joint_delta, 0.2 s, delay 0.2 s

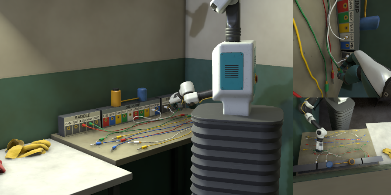R joints -20 59 102 -2 -60 30, 371 -609 880, -12 -67 -73, 98 -18 1, 2, tips 14 35 125, 16 59 126, 7 45 63, -10 41 57, -22 41 52. Torso joints 359. Base. Camera -174 1760 1442, 30 -93 -20, -95 -30 -1

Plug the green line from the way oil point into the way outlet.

R364639556481636599498t502511496i502489496m500500500r500502499l500500499
